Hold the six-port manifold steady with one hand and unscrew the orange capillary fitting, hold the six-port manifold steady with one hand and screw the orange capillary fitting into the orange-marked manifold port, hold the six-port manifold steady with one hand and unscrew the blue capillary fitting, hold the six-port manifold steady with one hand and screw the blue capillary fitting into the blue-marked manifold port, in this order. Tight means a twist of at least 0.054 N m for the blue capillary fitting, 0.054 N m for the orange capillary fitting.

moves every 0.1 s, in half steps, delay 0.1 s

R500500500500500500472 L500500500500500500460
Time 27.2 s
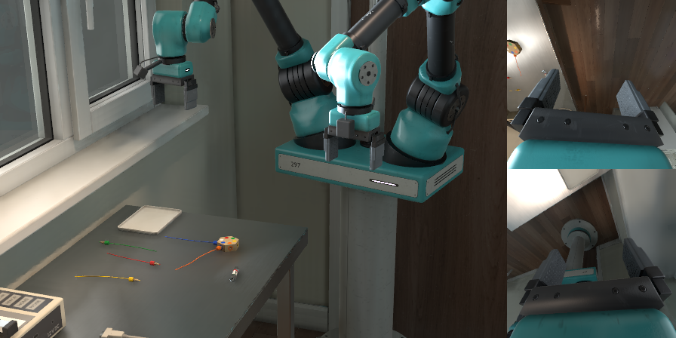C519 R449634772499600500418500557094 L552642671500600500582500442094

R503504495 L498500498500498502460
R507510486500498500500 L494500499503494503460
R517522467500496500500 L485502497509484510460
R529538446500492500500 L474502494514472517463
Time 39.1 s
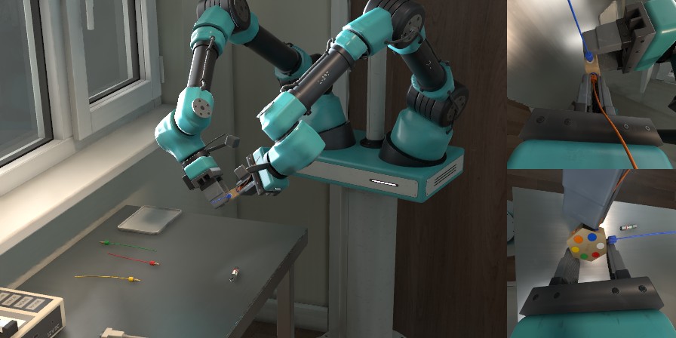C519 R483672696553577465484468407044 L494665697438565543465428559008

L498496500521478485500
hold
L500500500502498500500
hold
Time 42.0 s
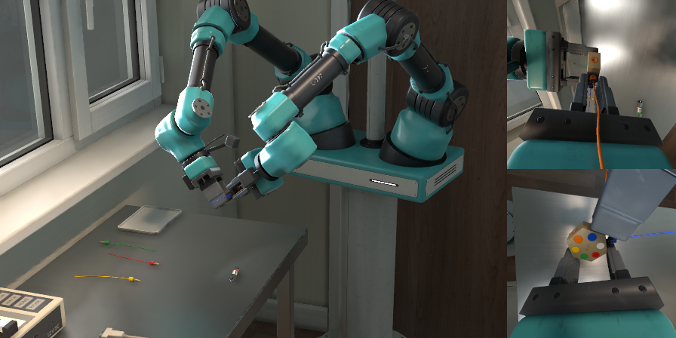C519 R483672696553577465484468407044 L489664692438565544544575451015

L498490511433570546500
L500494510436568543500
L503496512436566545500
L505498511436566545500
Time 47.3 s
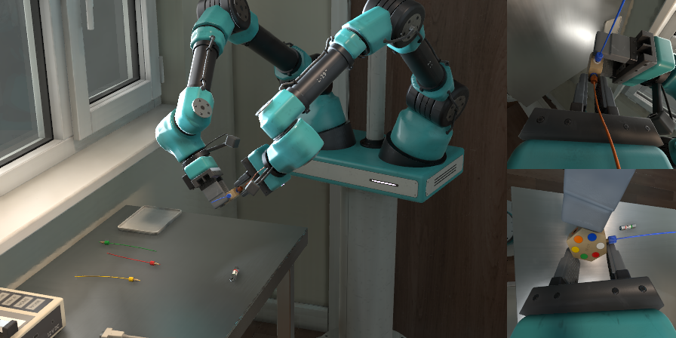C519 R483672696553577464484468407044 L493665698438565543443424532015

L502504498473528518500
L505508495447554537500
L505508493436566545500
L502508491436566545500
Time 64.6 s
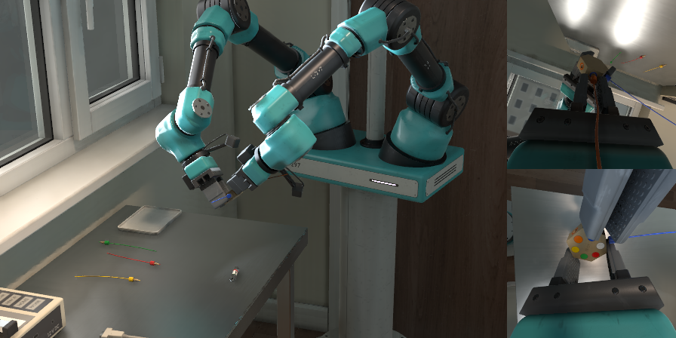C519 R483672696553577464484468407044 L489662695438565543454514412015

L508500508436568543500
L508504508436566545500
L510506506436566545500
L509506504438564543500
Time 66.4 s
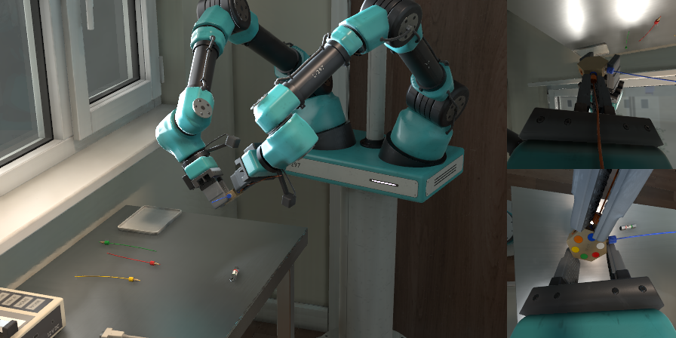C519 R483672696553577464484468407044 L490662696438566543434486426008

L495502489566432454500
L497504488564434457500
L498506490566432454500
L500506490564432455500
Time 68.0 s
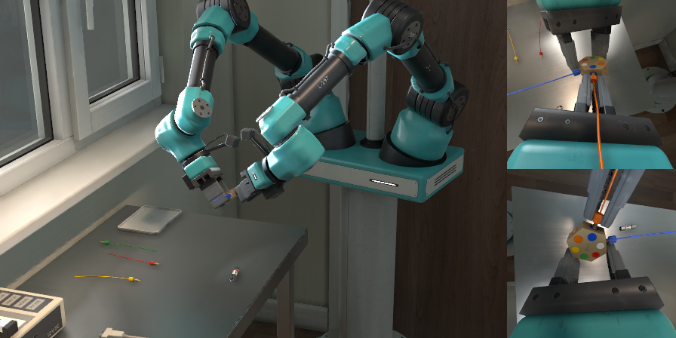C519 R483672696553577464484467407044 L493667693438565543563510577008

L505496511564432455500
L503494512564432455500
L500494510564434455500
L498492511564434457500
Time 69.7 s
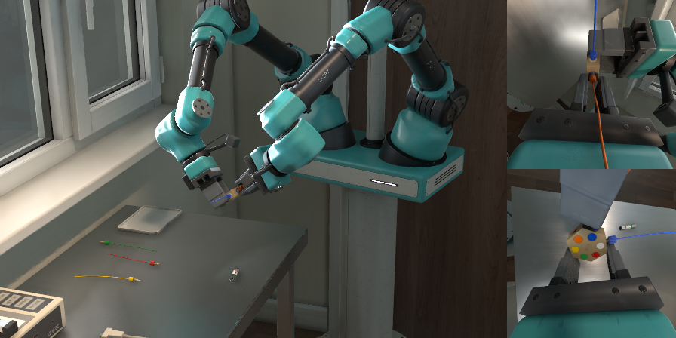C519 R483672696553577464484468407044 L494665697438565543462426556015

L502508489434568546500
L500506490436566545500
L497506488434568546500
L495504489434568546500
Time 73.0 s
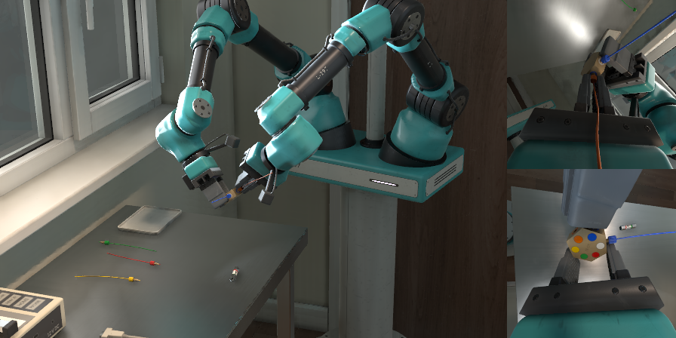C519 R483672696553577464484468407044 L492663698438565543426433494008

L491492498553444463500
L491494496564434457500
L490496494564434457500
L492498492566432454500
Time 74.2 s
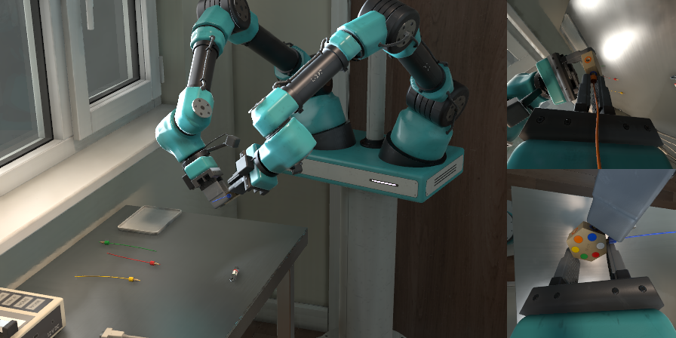C519 R483672696553577464484467407044 L489663693438565544520567429008

L507510494567430454500
L507510496567428452500
L510508498567430452500
L510508500567430454500
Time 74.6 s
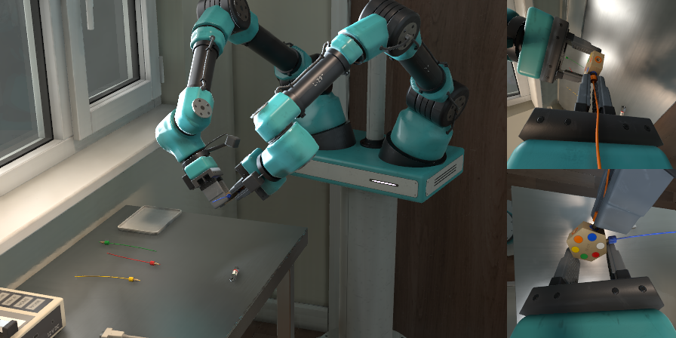C519 R483672696553577464484467407044 L490665691438565543569572491008

L511508504567430454500
L512506506567430452500
L510504508567430452500
L508502508567430454500
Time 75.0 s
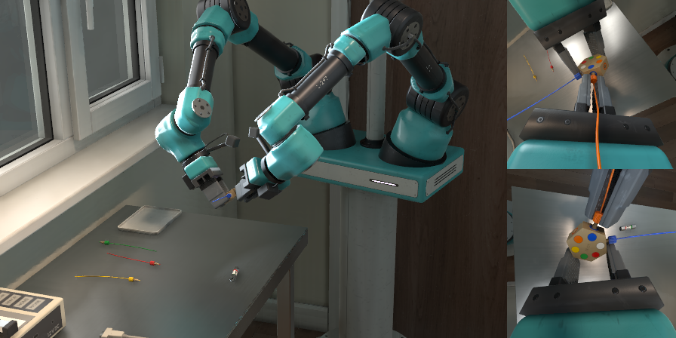C519 R483672696553577464484467407044 L492667692438565543574532559008

L509500510567432454500
L507498511566432454500
L505496511564432455500
L503494512566432454500
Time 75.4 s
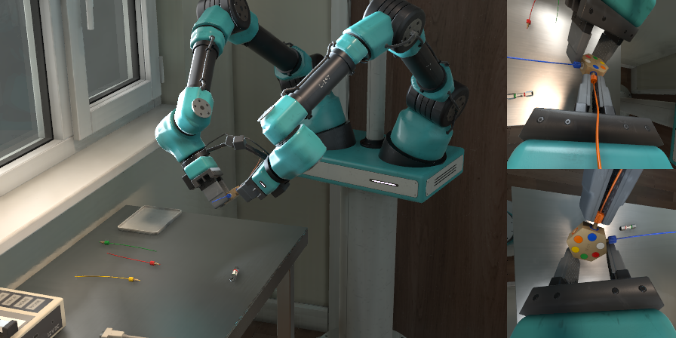C519 R483672696553577464484467407044 L494667694437565543534473590008

L502494510564434457500
L502492508566434456500
L499490506564434457500
L497488507562436457500
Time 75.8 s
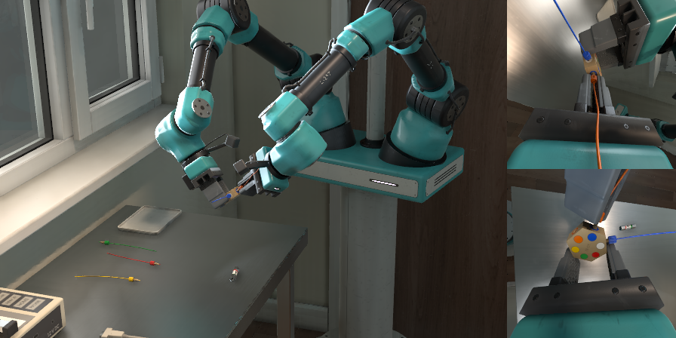C519 R483672696553577464484468407044 L494665696437565543475431568008

L497490505546452467500
L500494500527472482500
L500498500512488491500
L500500500503496497500
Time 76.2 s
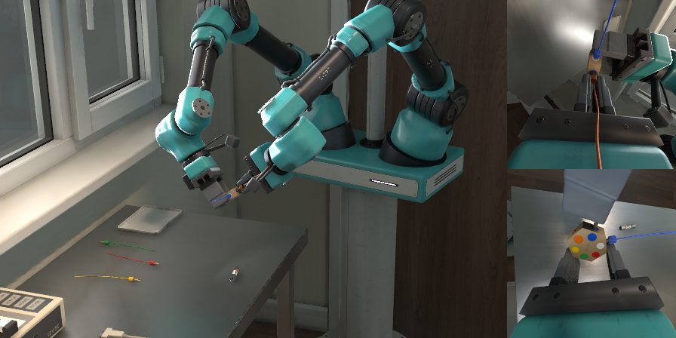C519 R483672696553577464484468407044 L494663697437565543444424533008

hold
hold
L503496497
L507492494
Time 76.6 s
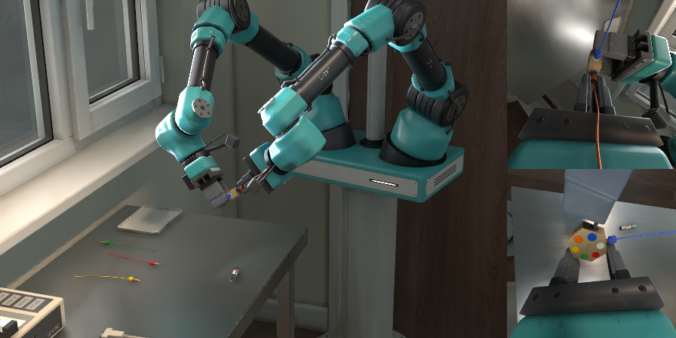C519 R483672696553577464484468407044 L494663697438565543443424532008

R500500500502502500500 L509492494
R500500502505506497500 L507494494
R501500506512518491500 L503496497
R502502508519530485500
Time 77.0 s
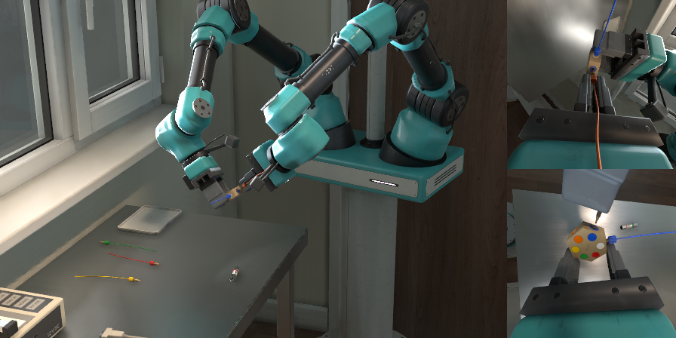C519 R483672697553577464480471407044 L496662696437565543443424533008

R504502509525534484500
R504502509527534484500
R504500509527538482500
R505500511527540482500
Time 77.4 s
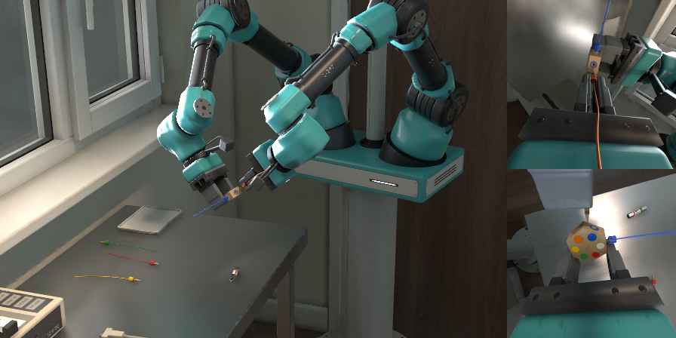C519 R483673699553577465453492412044 L496662696438565543443424533008

R507498511529540481500
R508498508529540481500
R508498506529538481500
R508498506527538482500
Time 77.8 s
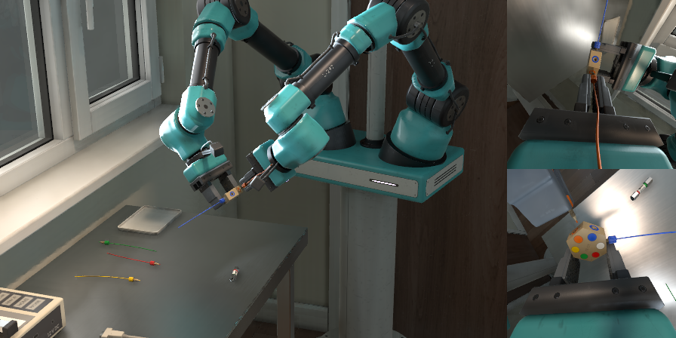C519 R485672701553577465429517431044 L496662696438565543443424533008

R507498505519528485500
R505498503512516491500
R502500502505508497500
hold
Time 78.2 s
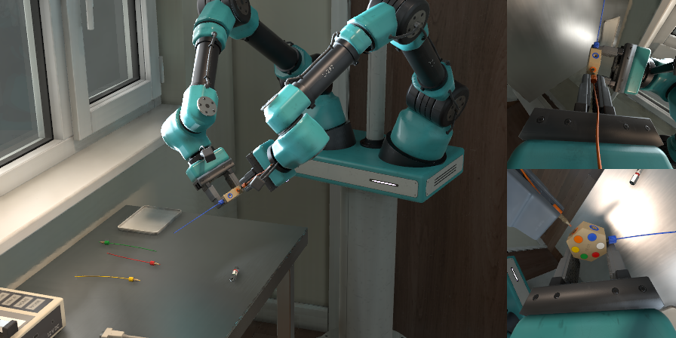C519 R486672702554577465421532448044 L496662696438565543443424533008

R500500500500500500500
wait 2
L500502500
L498504502
L495506505
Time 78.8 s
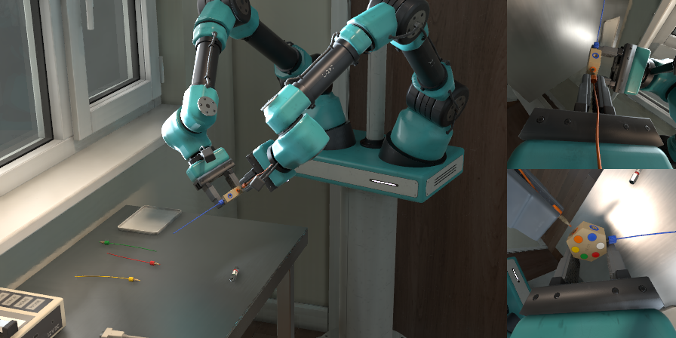C519 R486672702554577465420532449044 L496662696438565543443424533008

L493506506
L493508506
L493508506
L495506505
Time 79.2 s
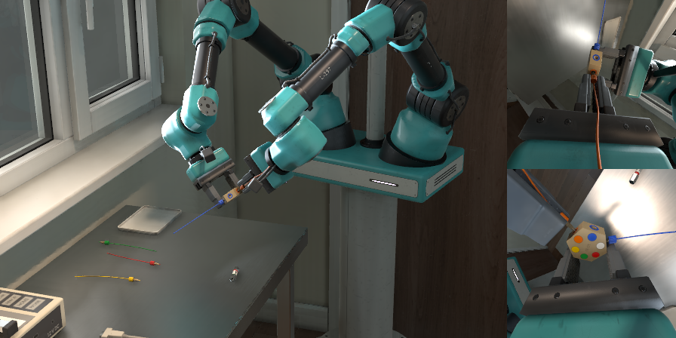C519 R486672702554577465420532449044 L494663697438565543443424533008

L495504503
hold
L498502500
R500498500
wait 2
L502504498473526518500
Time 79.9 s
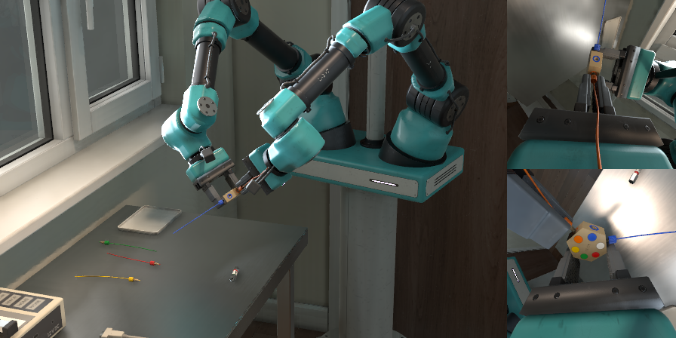C519 R486672702554577465420532449044 L493664698437565543444424532008

L503508495446554535500
L503510493436564541500
L502510491434566544500
L500510490434568546500
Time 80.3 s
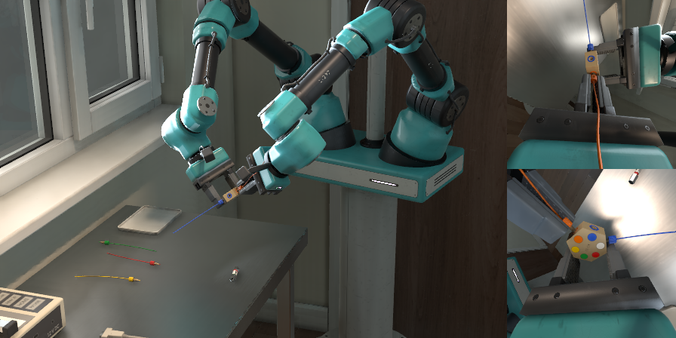C519 R486672702554577465420532449044 L494665697437565543475432569008

L498508490434568544500
L496506491432568544500
L494504491434568544500
L493502489433570546500
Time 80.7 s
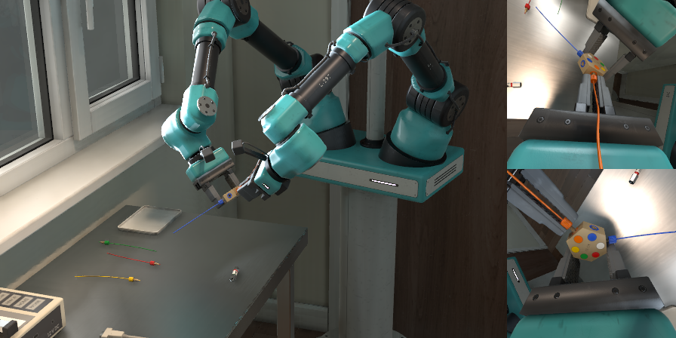C519 R486672702554577465420532449044 L494667694437565543535474590008

L491500490431570547500
L490498492431570547500
L488496494432570544500
L489494496431570547500
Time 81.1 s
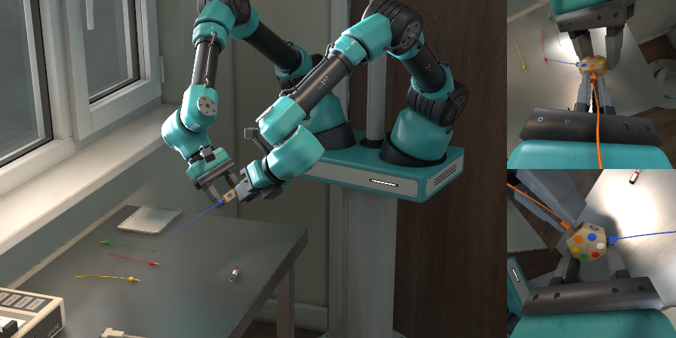C519 R486672702554577465421532449044 L492667692437565543574534558008

L489494498433570546500
L490492500431570547500
L491492504433570546500
L493492506432568544500
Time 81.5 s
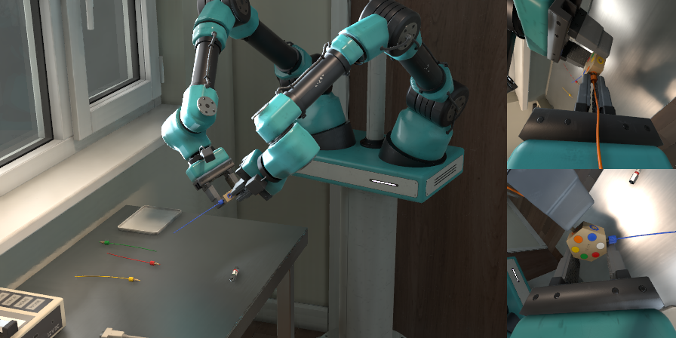C519 R486672702554577465421532448044 L490665691437565543567573488008

L494492508431570546500
L496492509433570546500
L498494511433570546500
L501494512432570544500
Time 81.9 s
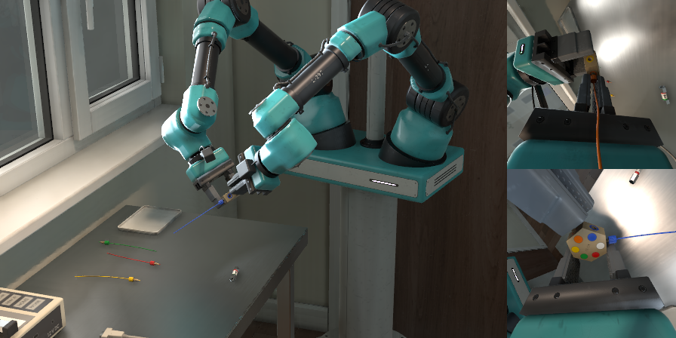C519 R486672702554577465421532448044 L489663693437565543519566427008

L503496512434568544500
L503498512436568543500
L505500511436568543500
L507500511434566544500
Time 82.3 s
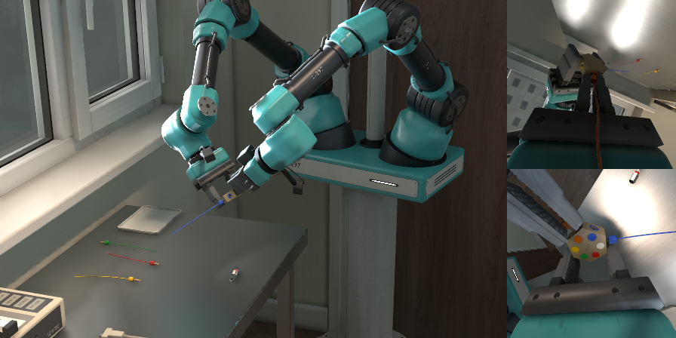C519 R486672702554577466420532449044 L489662695437565543460520411008

L510502510434568544500
L512504508434568544500
L512504506436568543500
L511504504437564541500
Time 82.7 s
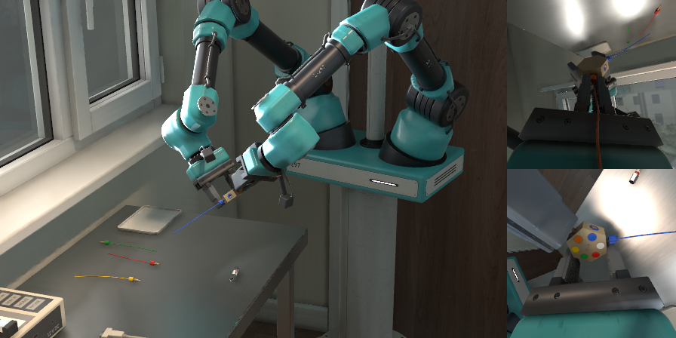C519 R486672702554577466421532449044 L491662697437565542425463446008

L509504502456546531500
L506502499475526518500
L503500497489512507500
hold
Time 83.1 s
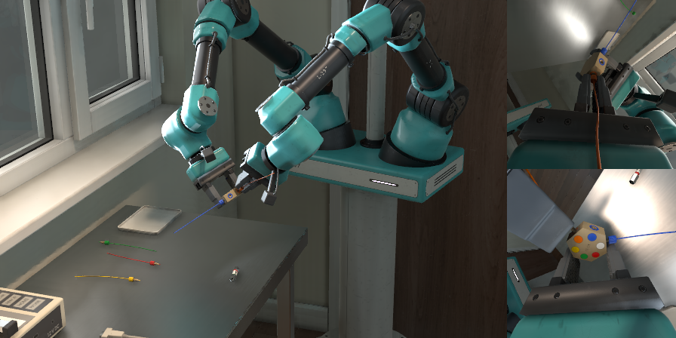C519 R486672702554577466420532449044 L492663698437565543426434490008

hold
L502498500500500498510
L502498500500500498507
hold
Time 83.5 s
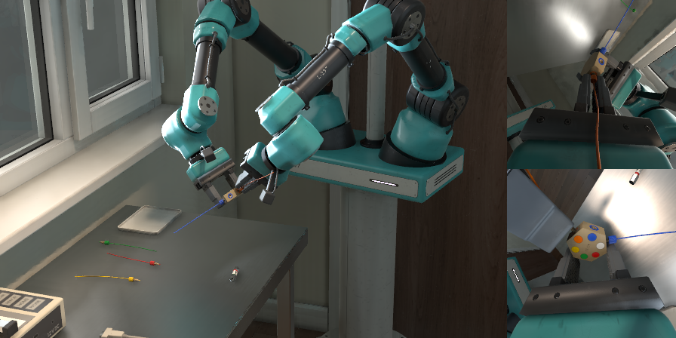C519 R486672702554577465420532449044 L493663698438565543426433493011

hold
L498500498505494497500
L496496499527472484500
L491494498550448466500
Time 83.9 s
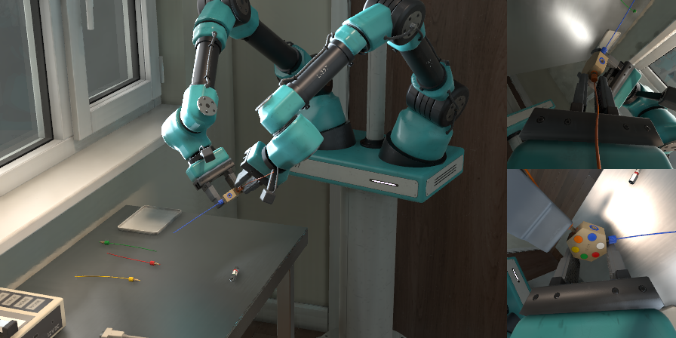C519 R486672702554577465420532449044 L493663698438566543425434491015

L489494496562436457500
L490496494566432456500
L492496492566432456500
L491498490566434456500
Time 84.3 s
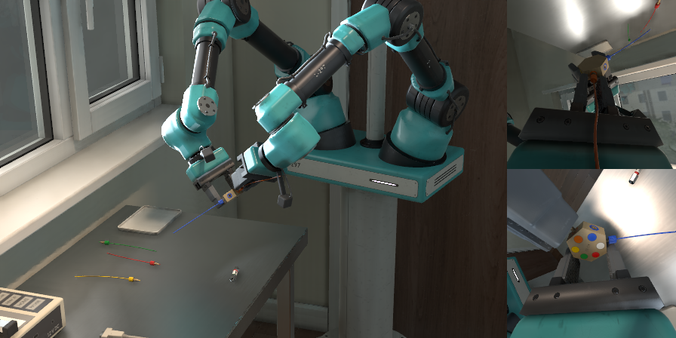C519 R486672702554577465420532449044 L491661697437565543428472437015

L493502489566434454500
L495504489566432454500
L495504489564432457500
L498504490566432456500
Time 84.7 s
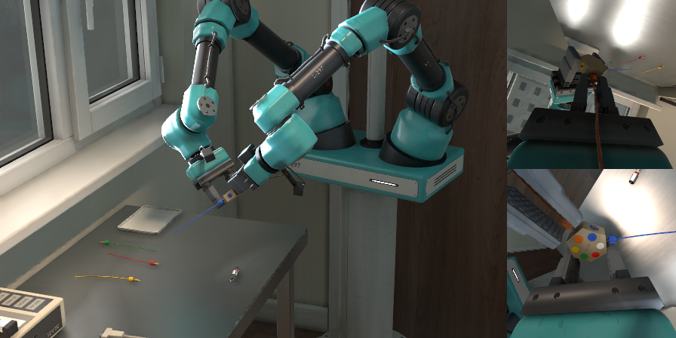C519 R486672702554577465420532449044 L489661695438565543469529410015

L500506492566432454500
L502508491566432454500
L504510491566432456500
L505510493568430456500
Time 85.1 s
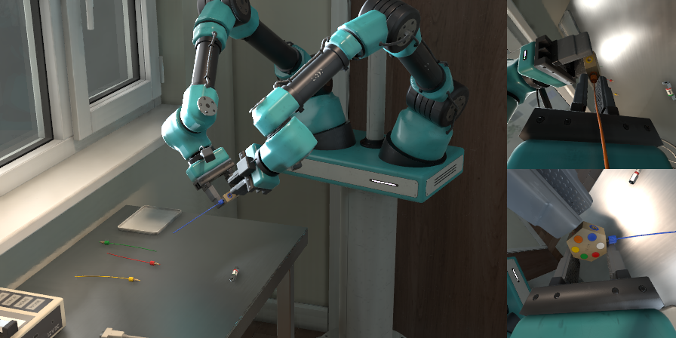C519 R486672702554577465420532449044 L489663692438565543528570434015

L505510497567430454500
L508510498567430454500
L510510500567430454500
L511508502569428453500
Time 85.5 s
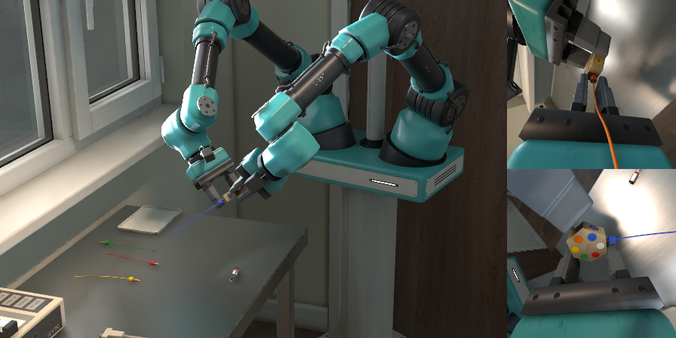C519 R486672702554577465420532449044 L491665692437565543572570499015

L510506506569430453500
L510504508567430454500
L510502508567430454500
L509500510567430454500
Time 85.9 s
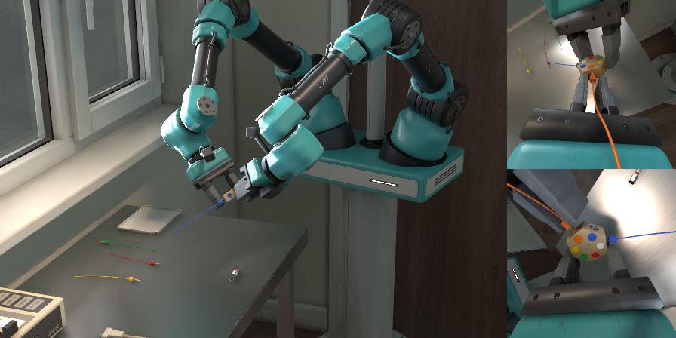C519 R486672702554577465420532449044 L493666692437565543571525566015

L507500511566432454500
L503496512566432454500
L503496512566432456500
L501494512566432456500
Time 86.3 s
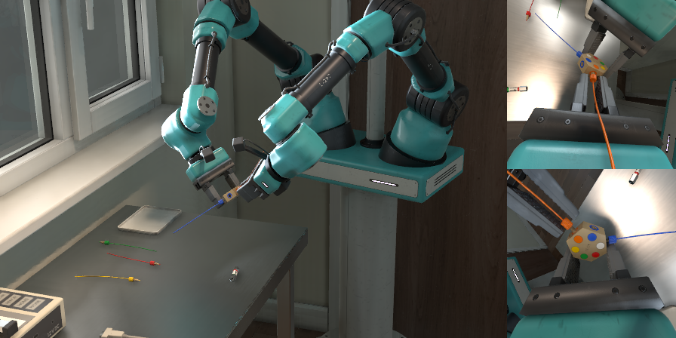C519 R486672702554577465420532449044 L494666695437565543527467590015

L500492510566432456500
L496492509566434454500
L495492507564436457500
L497494505546452469500
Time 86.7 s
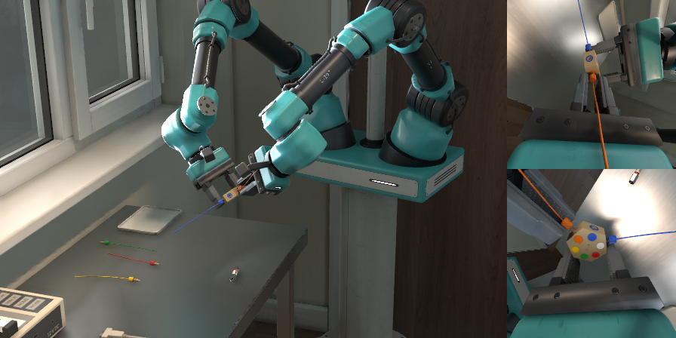C519 R486672702554577465420532449044 L494665697437565543468428562015

L498496500527470482485
L498498500512488491500
hold
L500500500500500500500
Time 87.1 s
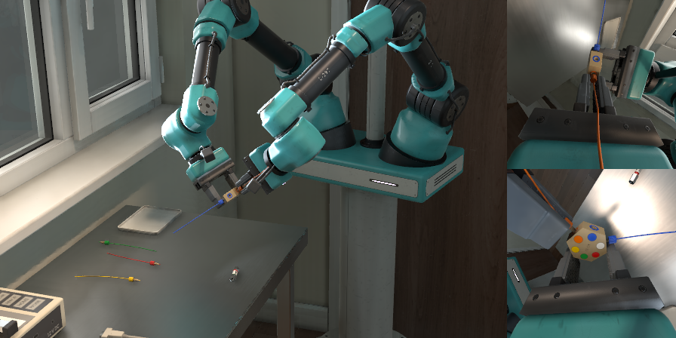C519 R486672702554577465420532449044 L494664698437565543443424532009

hold
hold
L502504498473528518500
L505506495446554535500
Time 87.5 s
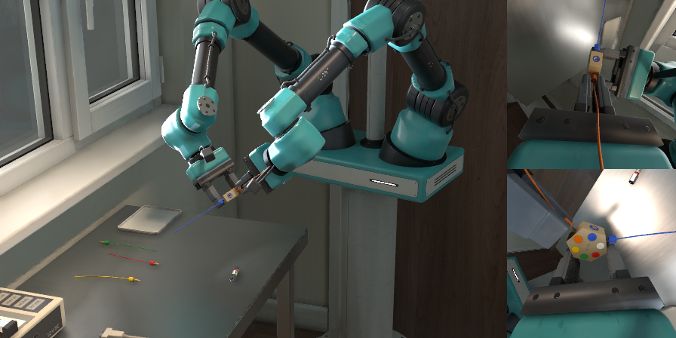C519 R486672702554577465420532449044 L494664698437565543445424535008

L505508493436564543500
L502508491434566544500
L500508490436566543500
L498506490434568544500
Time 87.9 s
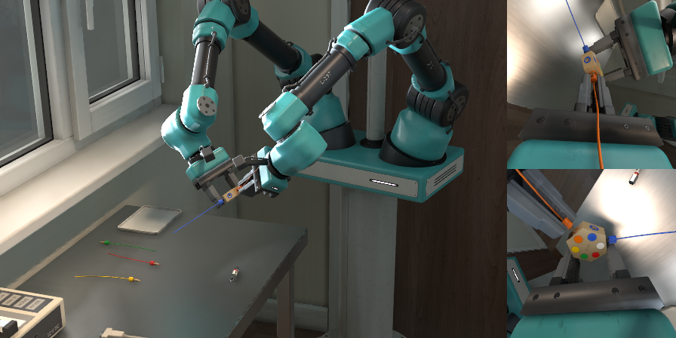C519 R486672702554577465421532449044 L494666696437565542498444583008

L497504488434568544500
L495502489434568544500
L494502491437564541500
L494500493454546531500
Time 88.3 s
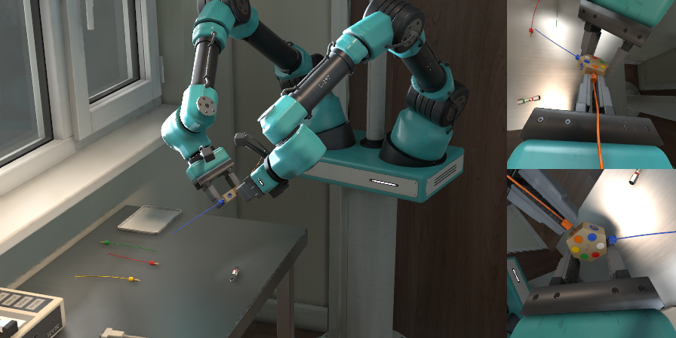C519 R486672702554577465421532449044 L494667693437565543554496584008

L495498497470530521500
L497498497475524516500
L498498498477524516500
L498498498479522515500
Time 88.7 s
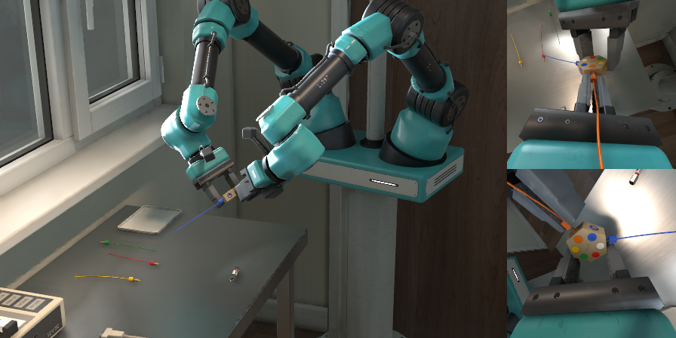C519 R486672702554577465421532448044 L493666692437565543570524567008

L496498499479522515500
L493496497464536522500
L491496496446554535500
L491494498436566543500
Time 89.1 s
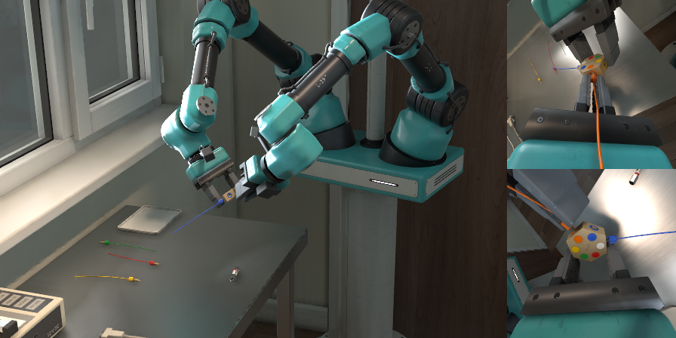C519 R486672702554576465421532448044 L492666692437565542578549539008

L492492500434568546500
L490490502433570546500
L491490504433570546500
L493490506433570546500
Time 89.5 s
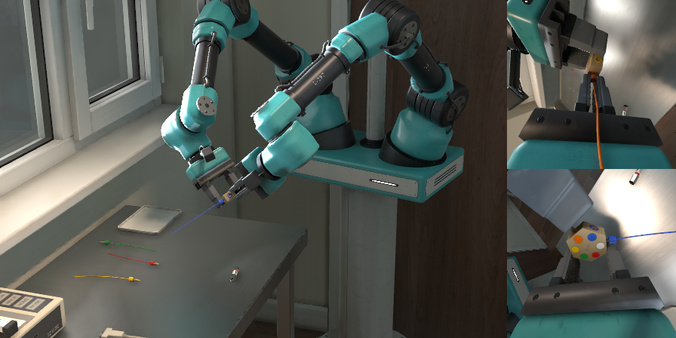C519 R486672702554577465421532448044 L490664692437565543557576469008

L496490509434568546500
L498492511434568544500
L498492511434568544500
L501494512436566543500
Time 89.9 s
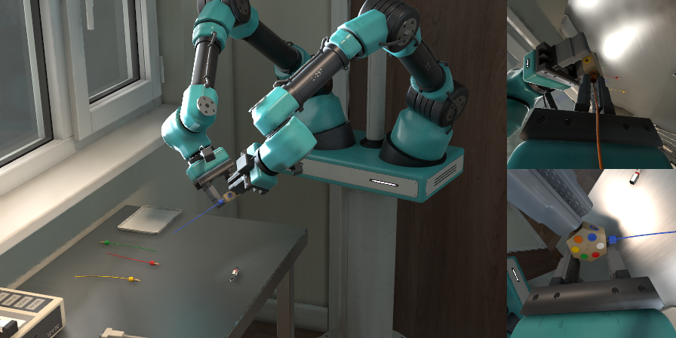C519 R486672702554577465421532448044 L489662693437565543503557418008

L503496512436566543500
L505496511434568544500
L507498511436568543500
L507500511436566543500
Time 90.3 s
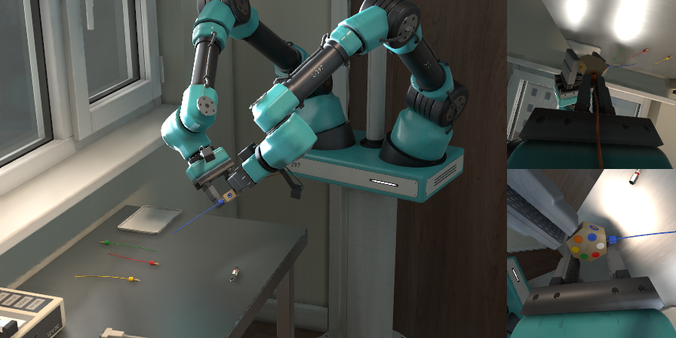C519 R486672702554577465421532448044 L489661696438565543448505415008

L509504510434568546500
L510504508436566543500
L510506506436566543500
L507506505447556537500
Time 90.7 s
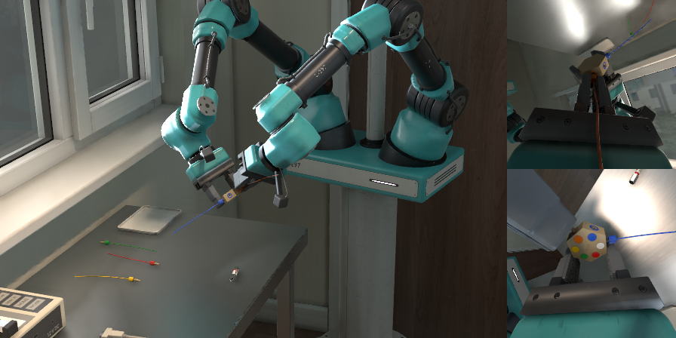C519 R486672702554577465421532448044 L491662698437565543422451461008

L504504501465538524500
L502502502482518510510
L500500500493506504507
hold
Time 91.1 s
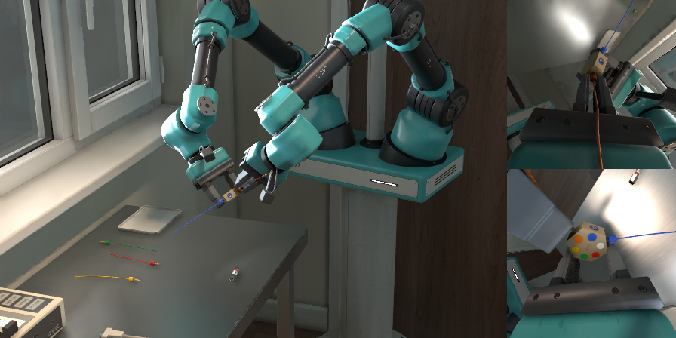C519 R486672702554577465420532449044 L492663698438565543426434493015

hold
L500500500
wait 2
L496496499527472482500
L491494498553446463500
L491494496564434457500
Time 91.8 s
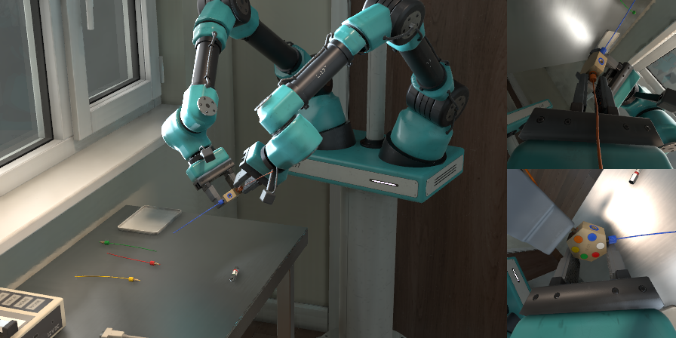C519 R486672702554577465420532449044 L492662698437565542423438482015

L492496494564434457500
L492496492564434457500
L491500490566432456500
L493502489566432456500
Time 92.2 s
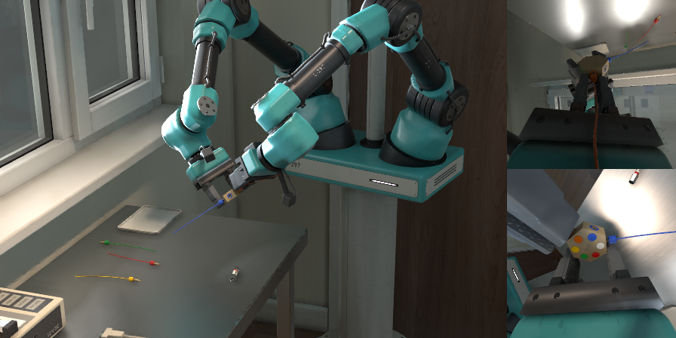C519 R486672702554577465420532449044 L490661697438565543434485426015

L496504491564434457500
L495504489566434456500
L497504488566432456500
L500506490566432454500
